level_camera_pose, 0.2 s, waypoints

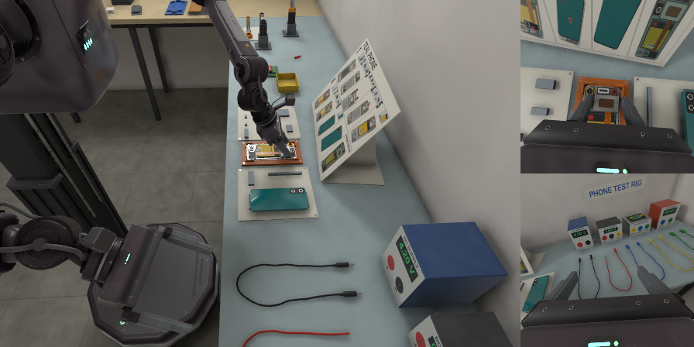R -100 459 196, 88 46 -10, -15 7 -99, 110. L 85 647 730, 50 86 2, 5 0 -100, 52. Base. Camera 681, 0 73 69, 100 0 0
R475615299588546490485507401110 L521662432550586502505500400052 B500500500

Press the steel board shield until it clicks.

R475615299588545490485507401110 L522662433550586502505500400018
